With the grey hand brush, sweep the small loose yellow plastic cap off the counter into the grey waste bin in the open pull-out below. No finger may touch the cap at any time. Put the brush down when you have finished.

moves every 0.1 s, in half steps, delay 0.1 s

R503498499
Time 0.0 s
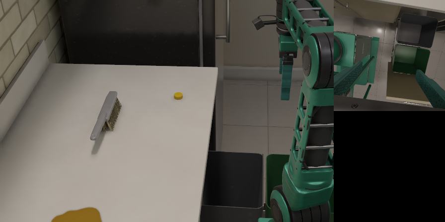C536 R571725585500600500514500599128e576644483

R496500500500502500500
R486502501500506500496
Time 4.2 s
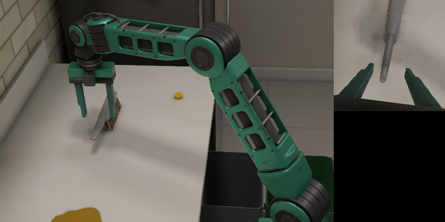C536 R432747590500600500599500490075e521662533

R493538524500504500500
R492558525500504500500
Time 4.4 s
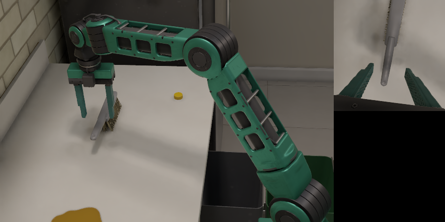C536 R431749592500600500599500488075e519663534

R494572518
R499570506
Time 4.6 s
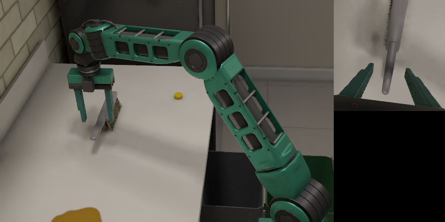C536 R430757594501600500599499487075e517665537

R503554502
R504536500
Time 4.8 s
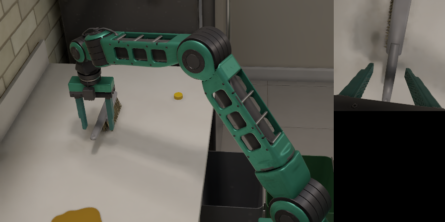C536 R430764595501600500599499486075e516667539

hold
R503502499
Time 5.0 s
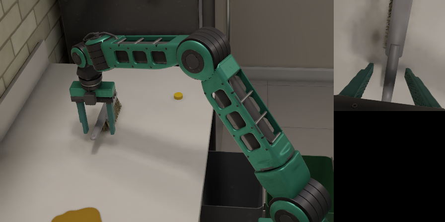C536 R430767595501600500599500486075e515668539

hold
R503498499499500502460
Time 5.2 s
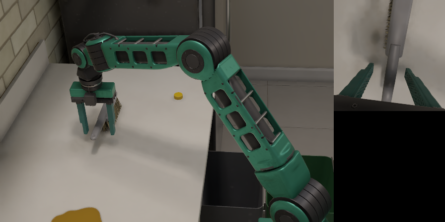C536 R430767595500600500599500486075e515668539

R503498499499500502460
R503498499500500500460
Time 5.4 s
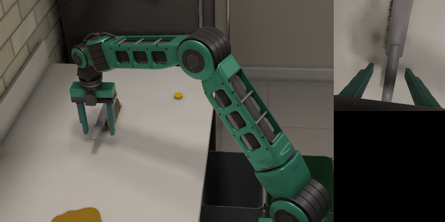C536 R430767595500600500599500487075e516668540

R503498499
R504498500500500500460
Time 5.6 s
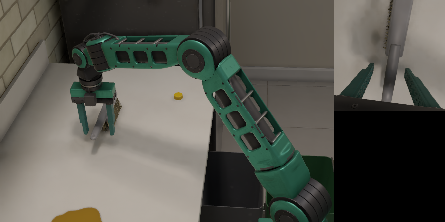C536 R430767595500600500599500487057e516668540

R504498500500500500460
R503498499500500500465
